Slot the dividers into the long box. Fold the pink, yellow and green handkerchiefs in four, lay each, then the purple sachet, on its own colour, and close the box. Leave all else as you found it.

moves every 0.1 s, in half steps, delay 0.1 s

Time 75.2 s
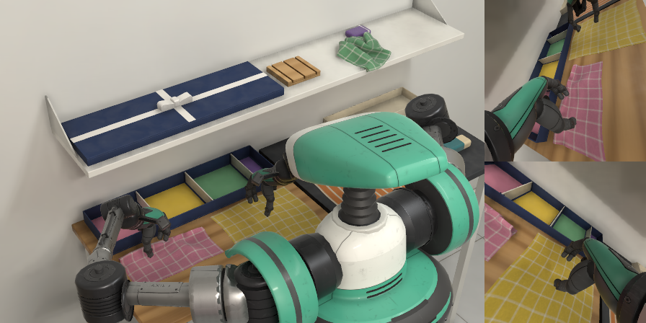C537 R526821627495600498445499583051t515514625i524579625m506579626r490541565l479539559e618742607 L452821585503600499442501419050t515486624i524421625m507421625r490460566l478461560e440757485

R622500535505500490500 L544500503502570504500
R600500529503500492500 L536498503502556502500e513504543
R563500519502500494500 L522498502502536502500
R531500508 L510498501502518502500
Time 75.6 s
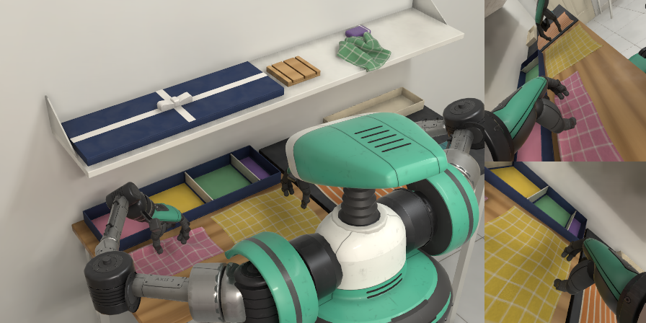C537 R543821632499600500445499583051t515514625i524579625m506579626r490541565l479539559e635741601 L459821586500600500418500443050t515486624i524421625m507421625r490460566l478461560e442758493

L502502498500506500500
hold
hold
hold
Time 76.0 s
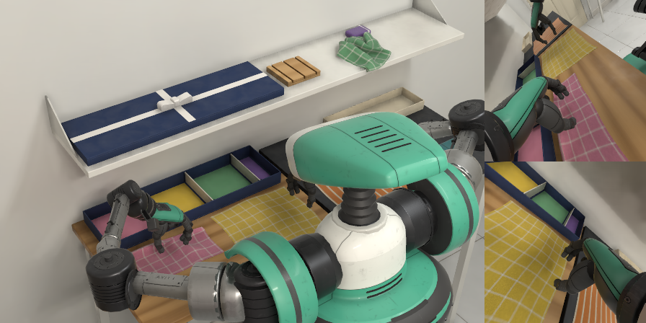C537 R544821632500600500445500583051t515514625i524579625m506579626r490541565l479539559e636741600 L459821586501600500417500444050t515486624i524421625m507421625r490460566l478461560e442759494

hold
hold
L498506502
L489530513
L480556525502500498500
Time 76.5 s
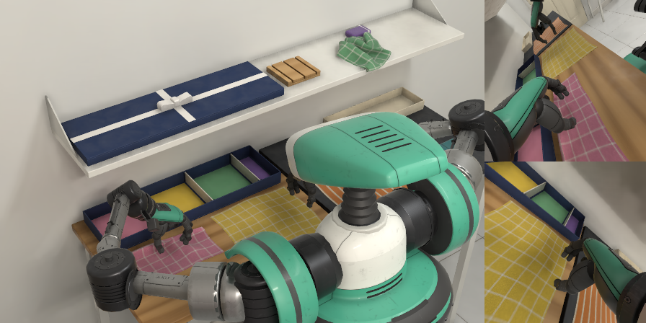C537 R544821632500600500445500583051t515514625i524579625m506579626r490541565l479539559e636741600 L457825587501600500417500444050t515486624i524421625m507421625r490460566l478461560e443760495

L484560523
L491546511
L498528502
L500516498
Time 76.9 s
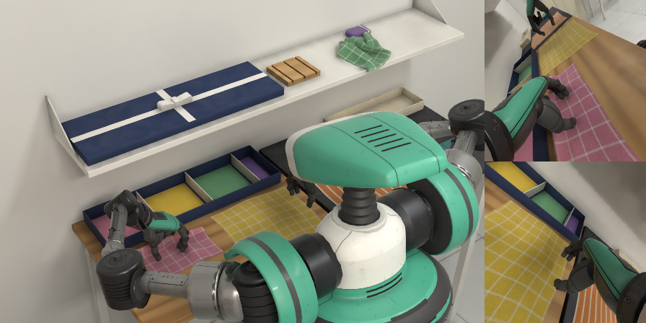C537 R544821632500600500445500583051t515514625i524579625m506579626r490541565l479539559e636741600 L456832590501600501417502444050t515486624i524421625m507421625r490460566l478461560e446765499

L500514498
hold
L498512498
hold
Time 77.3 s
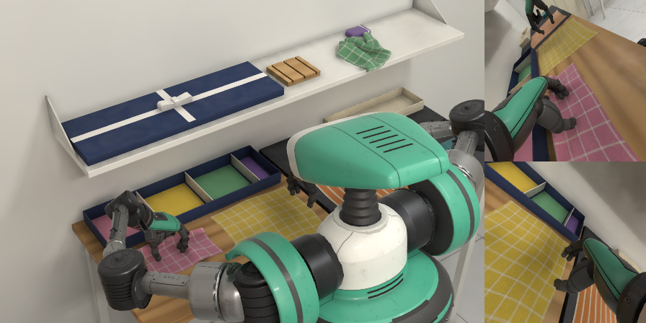C537 R544821632500600500445500583051t515514625i524579625m506579626r490541565l479539559e636741600 L456832590501600501417501444050t515486624i524421625m506421625r490460566l478461560e446765500

Lm499500500
hold
Lt500500501i500500501
hold
Lm500499501
hold
L500512498
L500510498498500502500
Li500500499m501500499
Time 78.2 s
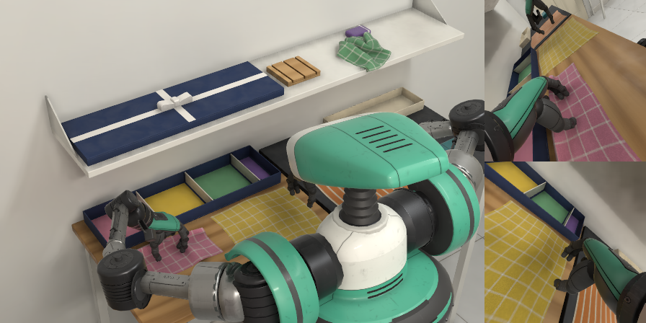C537 R544821632500600500445500583051t515514625i524579625m506579626r490541565l479539559e636741600 L456832590500600500417500444050t515486625i524421626m506421626r490460566l478461560e446764500

R500500502
hold
L498508498i500499500
hold
Lt500500499
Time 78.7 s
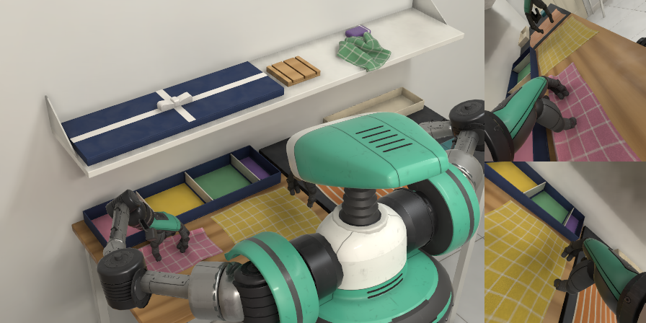C537 R544821632500600500445500583051t515514625i524579625m506579626r490541565l479539559e636741600 L456832590499600500417500444050t515486624i524420625m507421625r490460566l478461560e446764500

L500508498
hold
L500508498498500502500m499500501
L500508498498500504500t500497501i500502501m499502501
L500508498498502504500t500495501i500505501m500504501
Lt500495500i500505500m500504500
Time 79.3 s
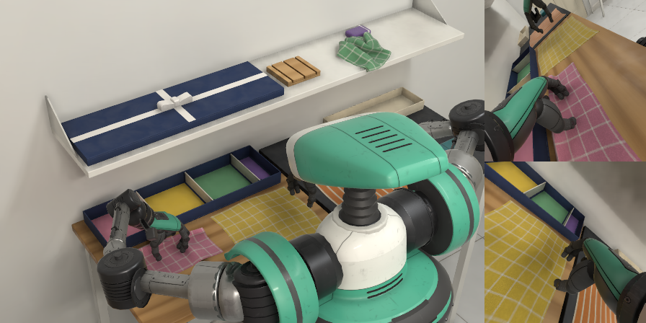C537 R544821632500600500445500583051t515514625i524579625m506579626r490541565l479539559e636741600 L456832590499600500417499444047t515484625i524422626m506422625r490460566l478461560e446764500

Lt500495500i500506500m500505500
Lt500495500i500506500m500505500
L498510496m500505500
Lt500496500i500506500m500505500
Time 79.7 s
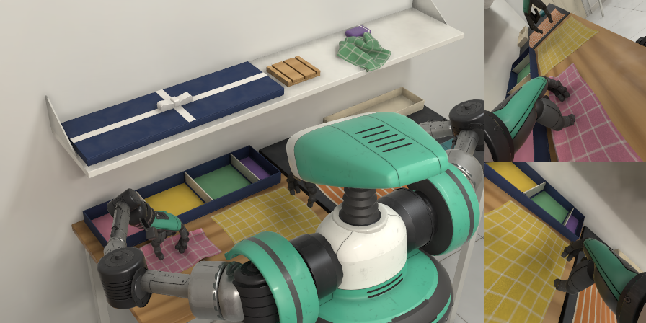C537 R544821632500600500445500583051t515514625i524579625m506579626r490541565l479539559e636741600 L456832590499600500417499445036t515478625i524426626m506428625r490460566l478461560e446764500

Lt500495500i500506500m500505500
Lt500495500i500506500m500505500
Lt500495500i500506500m500505500
Lt500495500i500506500m500505500
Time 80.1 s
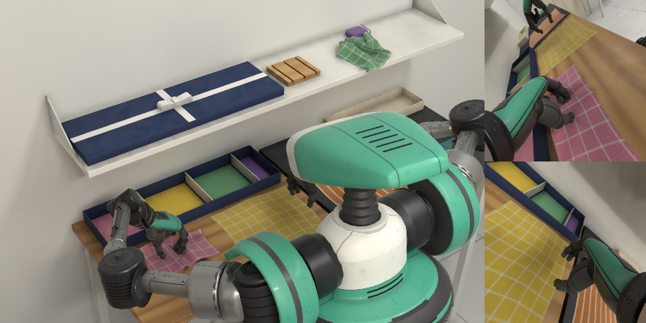C537 R544821632500600500445500583051t515514625i524579625m506579626r490541565l479539559e636741600 L456832590499600500417499445024t515472625i524432626m506434625r490460566l478461560e446764500

Lt500495500i500506500m500505500
L496510496498500502500t500495500i500506500m500505500
Lt500495500i500506500m500505500
Lt500494500i500506500m500505500
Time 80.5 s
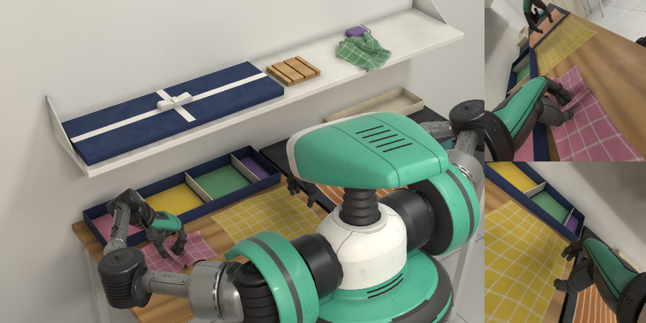C537 R544821632500600500445500583051t515514625i524579625m506579626r490541565l479539559e636741600 L456832590499600500417499445014t515467625i524438626m507439625r490460566l478461560e446764500

Lt500494500i500506500m500505500
Lt500494500i500506500m500505500
Lt500494500i499506500m500506500
Lt499492499i499507499m500506499
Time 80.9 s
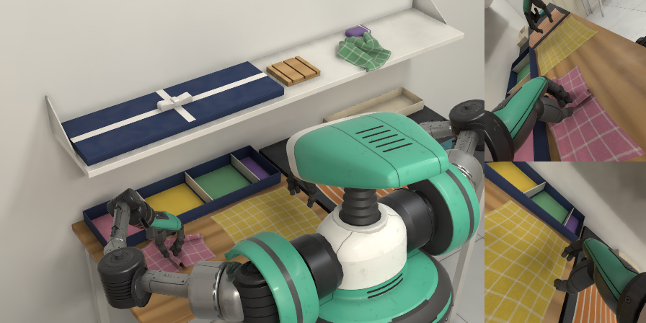C537 R544821632500600500445500583051t515514625i524579625m506579626r490541565l479539559e636741600 L456832590499600500417499445005t516463626i524444626m507444626r490460566l478461560e446764500

Lt499494499i499508499m500501499
Lt499496498i500508498
L498510496t499494498i500505499m499503499
Lt500488496i498505498m499507498r500500499l501500499
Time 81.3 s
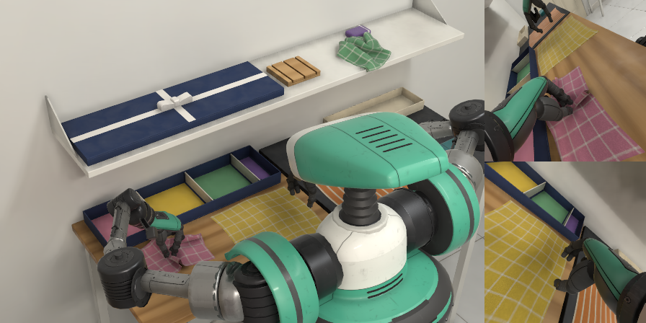C537 R544821632500600500445500583051t515514625i524579625m506579626r490541565l479539559e636741600 L456832590498600499417498445001t515462625i525449626m506444626r490460566l478461560e446764500

Lt501482494i497507497m499509497r500500497l501500497
Lt502478492i497509496m499510496
Lr500500497l501500497
Lr500500497l501500497
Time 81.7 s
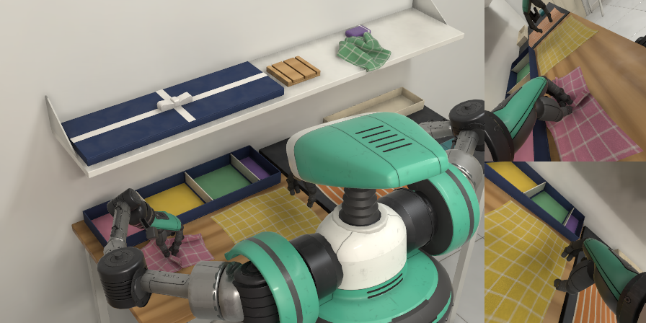C537 R544821632500600500445500583051t515514625i524579625m506579626r490541565l479539559e636741600 L456832590498600499417498445000t515460625i525448626m506445626r490460563l479461557e446764500

hold
Lr500500497l500500498
Lr500499497l500500498
L500504496l500500498
L503492492r500499497l500499498
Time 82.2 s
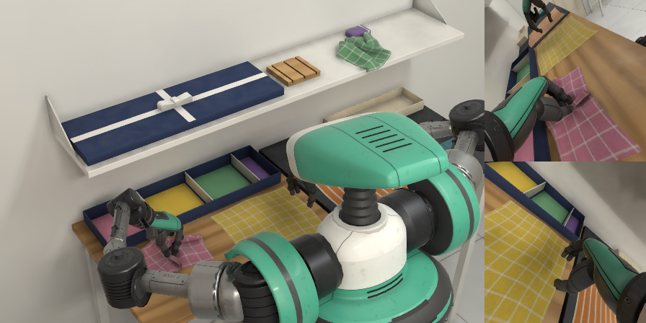C537 R544821632500600500445500583051t515514625i524579625m506579626r490541565l479539559e636741600 L456832590498600499417498445000t516460625i525448626m506445626r490459559l479461554e446764500

L507472488
L509446485r500499498l500499499
L511430481500494500500l500499499
L510428477500486500500r500499499
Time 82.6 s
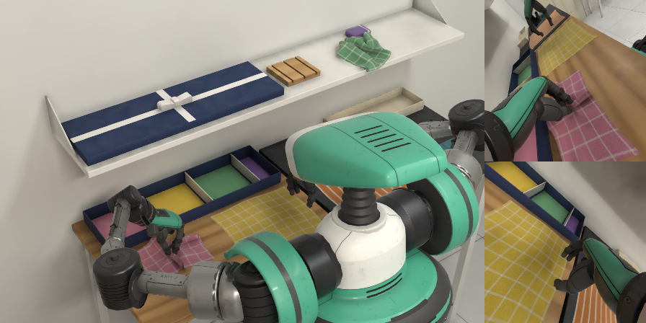C537 R544821632500600500445500583051t515514625i524579625m506579626r490541565l479539559e636741600 L457825588498600499417498444000t516460625i525448626m506446626r490458557l478459552e443760495

L504436474500468500500r500499499l500499499
L494446473500448500500e477462432
L488456473500430498500
L484462473500420498500
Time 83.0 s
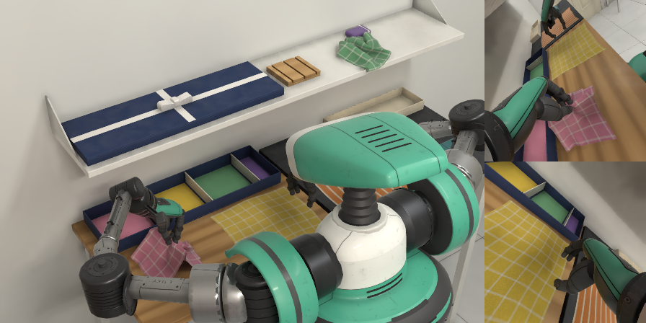C537 R544821632500600500445500583051t515514625i524579625m506579626r490541565l479539559e636742600 L457813583498600499435497424000t516460625i525448626m506446626r490457556l478458551e439753482

L484464473500414498500
L484464473500414500500
R500500500 L486466473500414500500
L484468475500414500500
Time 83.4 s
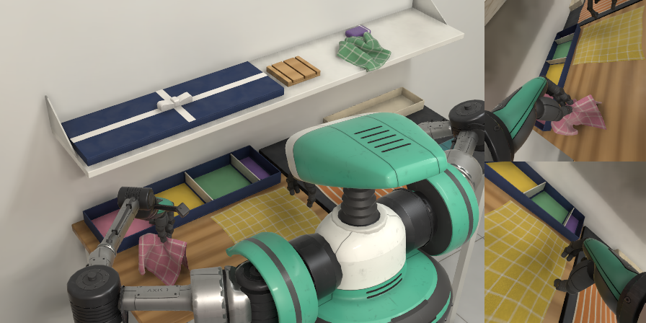C537 R544821632500600500445500583051t515514625i524579625m506579626r490541565l479539559e636742600 L454805577499600499488498401000t516460625i525448626m506446625r490457556l478458551e438748470

L481476483504418500500m500508496
L478492494506426502500e500494504
L475514512510442505500
L471532534514458507500
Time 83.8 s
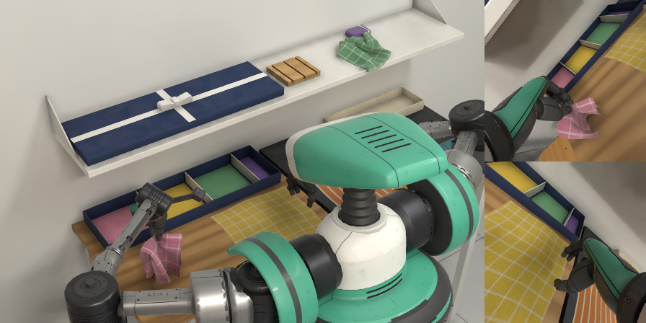C537 R544821632500600500445500583051t515514625i524579625m506579626r490541565l479539559e636741600 L450802574499600502541503409000t516460625i525448626m506446625r490457556l478458551e438747469

L466544548519474509500
L462542557523486514500
L459536561525494516500
L459532563525498518500t501480492
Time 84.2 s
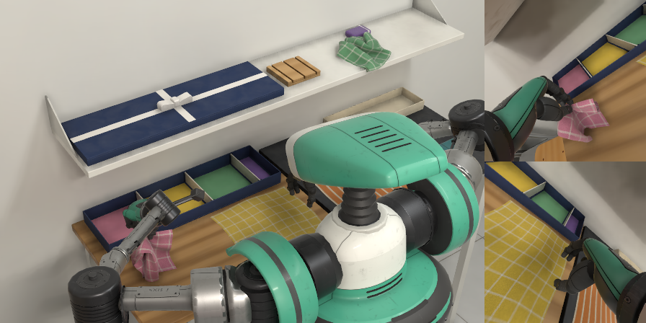C537 R544821632500600500445500583051t515514625i524579625m506579626r490541565l479539559e636741600 L443809585490598515555518418000t516460625i525448626m506447625r490457556l478458551e438753476

L459530565525500516500e507528539
L457526567523502516500e509524541
L455522567519500513500e511526545
L455522567517500511500e515528547
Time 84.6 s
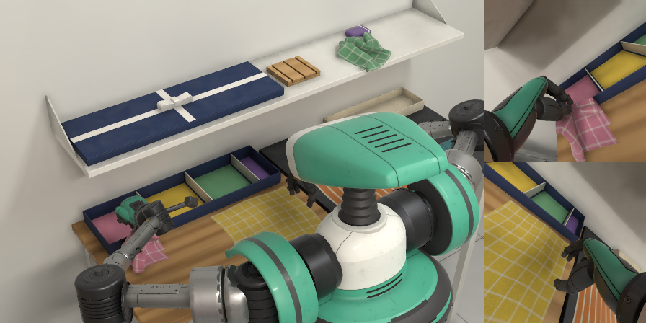C537 R544821632500600500445500583051t515514625i524579625m506579626r490541565l479539559e636741600 L433814598479593530552537423000t516460625i525448626m506447625r490457556l478458551e440758484

L457522565515500509500
L459522563512500507500
L462526557510500507500
L464530554
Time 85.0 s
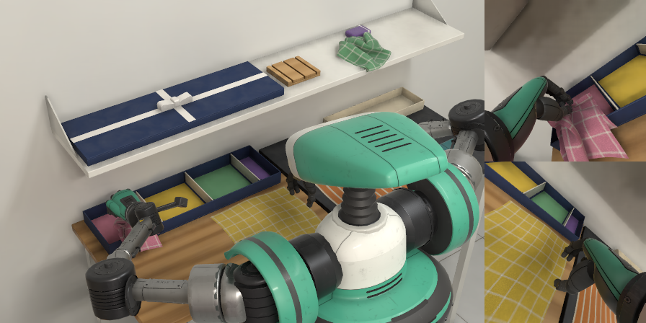C537 R544821632500600500445500583051t515514625i524579625m506579626r490541565l479539559e636741600 L423819613474588539549547427000t516459625i525448626m506447625r490457556l478458551e444763494

L468534548504500504500
L473538542
L477540534502498500500e529522544
L480540527502498500500e527520540
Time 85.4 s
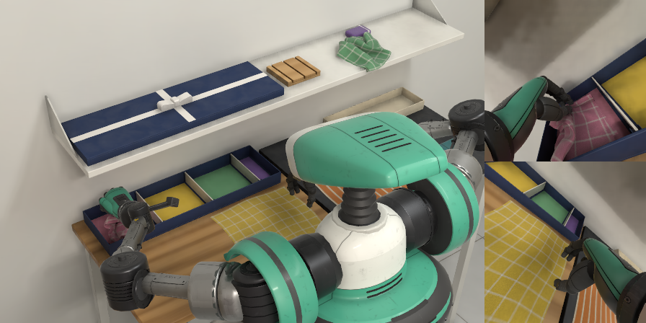C537 R544821632500600500445500583051t515514625i524579625m506579626r490541565l479539559e636741600 L418825621472587540548549427000t516459625i525448626m506447625r490457556l478458551e449768504

L487532519t501483493i497508496m499506496r499500501l500500501
L491522511t500494496i498501498m500500498r500500503l500500503
L494514504t499506499i499493499m500493500r500502508l501502507
L496510500t499511500i499491499m500491500r500501506l501502504
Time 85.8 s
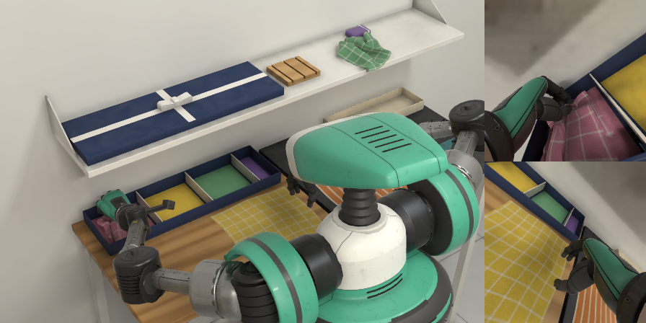C537 R544821632500600500445500583051t515514625i524579625m506579626r490541565l479539559e636742600 L416830625472587541548550428000t516459623i524444625m506444624r490458559l478459554e452770508

L498500498t499513501i499491500m500492501r500501503l500501503
L502486494t499515502r500500502l500500502
L505470490t499514502i500498500m500499500r500500502
L509454487t499511502
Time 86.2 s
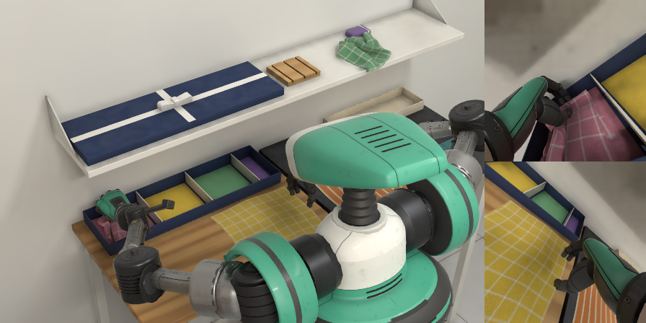C537 R544821632500600500445500583051t515514625i524579625m506579626r490541565l479539559e636742600 L416828624472587541548550428018t515469624i523436625m506436625r490459564l478460557e450769507

L521446482496500498500t500502501i500501500r500500502l500500501
L544452473490500495500t500496500
L573462465485500491500t501502499i500493500m500493500r500501501e476456472
L602472455477500486500t500509499i500487500m500487500l501501501e480456476
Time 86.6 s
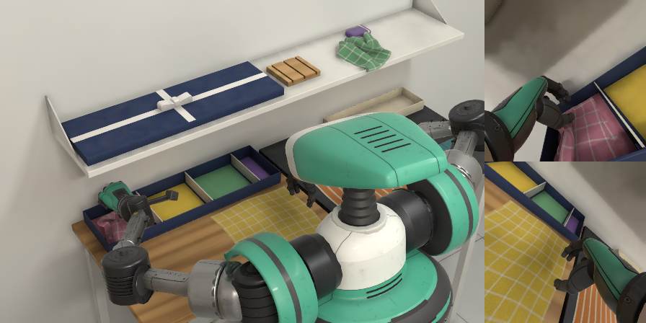C537 R544821632500600500445500583051t515514625i524579625m506579626r490541565l479539559e636742600 L422819620474589538550546426022t515473625i523436625m506436625r490459566l478460559e445762501

L620478449473502482500t500513500i500485500m500485500e485462485
L628482447471502482500e492470493
L632490456473502482500e501480510
L635500468475500484500e512490531
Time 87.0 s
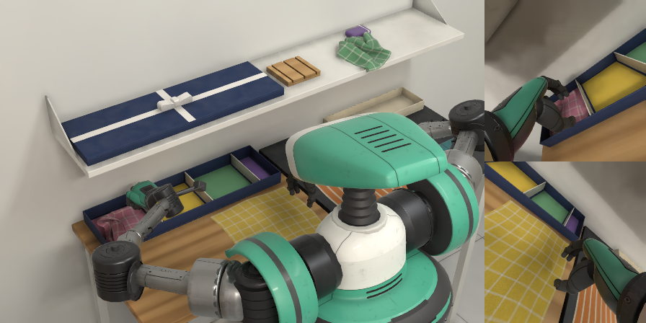C537 R544821632500600500445500583051t515514625i524579625m506579626r490541565l479539559e636741600 L446815610484596523554527420049t515485624i523421625m506421625r490460566l479461560e444756499

L640512480479500486500e522502550
L643518490481502489500e532510560
L645524495483502491500e541516569
L643524496485500491500e551518572
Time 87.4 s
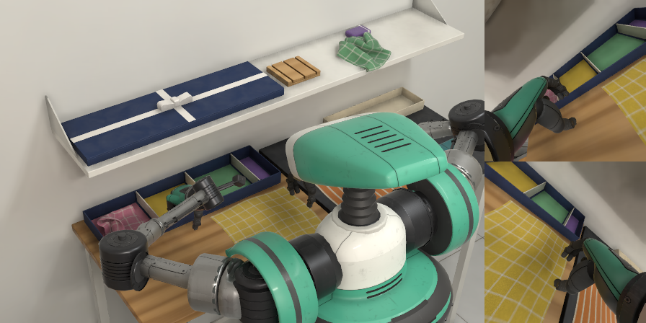C537 R544821632500600500445500583051t515514625i524579625m506579626r490541565l479539559e636742600 L475818606493599510555512417051t515486625i523420625m506420625r490460566l479461560e449758510

L633522498487500491500e553518566
L610516498488500493500e550514556
L578514498490500495500
L544506499
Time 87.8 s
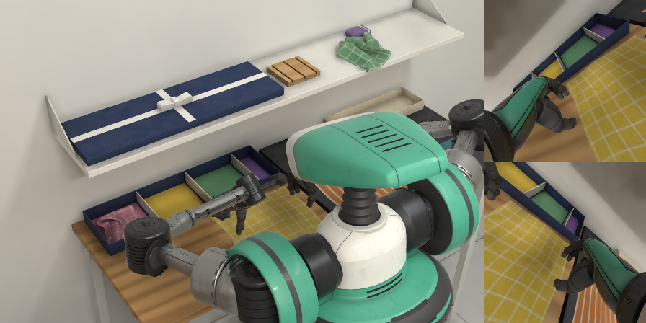C537 R544821632500600500445500583051t515514625i524579625m506579626r490541565l479539559e636741600 L501822606499600500555501417051t515486625i523420625m506420625r490460566l479461560e458761522

L518502499498500498500
hold
hold
hold
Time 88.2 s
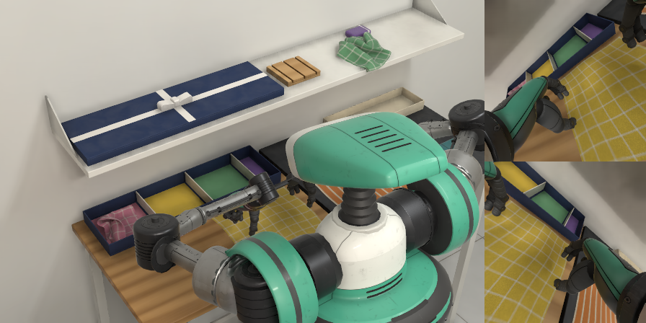C537 R544821632500600500445500583051t515514625i524579625m506579626r490541565l479539559e636741600 L504823606500600499555500417051t515486625i523420625m506420625r490460566l479461560e460761523

R502516498498502500500 L498514502498502498500
R502548496498504498500 L496538506498506498500
R502566496498506498500 L495554508498506496500
R500558498 L498548504498504498500
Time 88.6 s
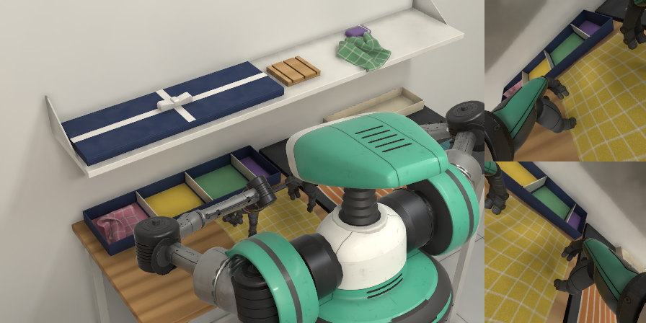C537 R544829632501600499447501585051t515514625i524579625m506579626r490541565l479539559e633744602 L503829607501600498553498415051t515486625i523420625m506420625r490460566l479461560e460764522

R500536500 L500532500
R500520498 L500518498
R502514496 L500516498
R502512498m501501500 L500514500
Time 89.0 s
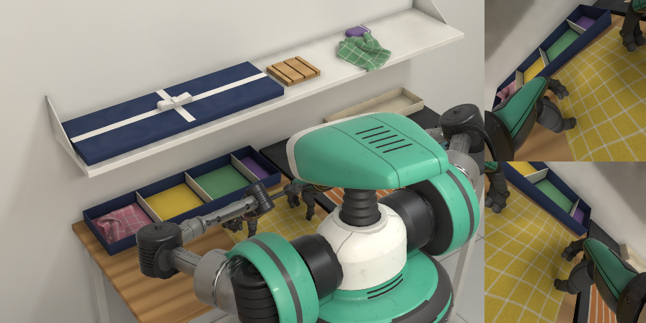C537 R544833632500600500448500585050t515515624i524579625m506579625r490541565l479539559e632746602 L503832607501600499553499415051t515486625i523421625m506420624r490460566l479461560e461766522

L500512500i501500501m501500501
Rm501501501
hold
hold
R502510498m500502501 L500512498498502500500m500499501
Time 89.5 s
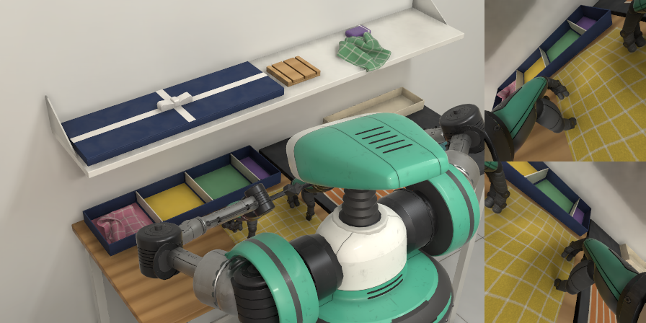C537 R544833632500600500448500585050t515514624i524579625m507579625r490541565l479539559e632746602 L503832607501600500553499415050t515486625i523422625m507421625r490460566l479461560e461766522

R502510498500500500500 L500510498500502500500
Rt500505500i500495500m500496500 L502510498500500500500t500495500i501505500m500505501
Li500505500m500505500
Ri500495500m500495500 L502508498498500500500t500495500i500506500
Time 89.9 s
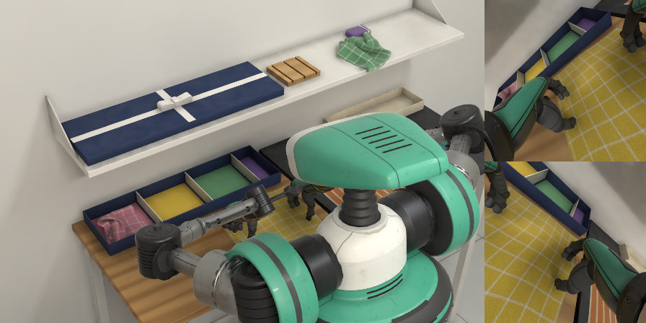C537 R544833632500600500448500585046t514515624i524576625m507577625r490541565l479539559e632746602 L503832607500600501552501415044t515483625i524424626m507424625r490460566l479461560e461766522

R502508500t501505500i500495500m500495500 Lt500495500i500506500m500505500
Ri500495500m500496500 L498510498i500506500m500505500
Rt501505500i500495500m500495500 Lt501495500i500506500m500505500
Rt501505500i500495500m500496500 Lt501495500i500506500m500505500
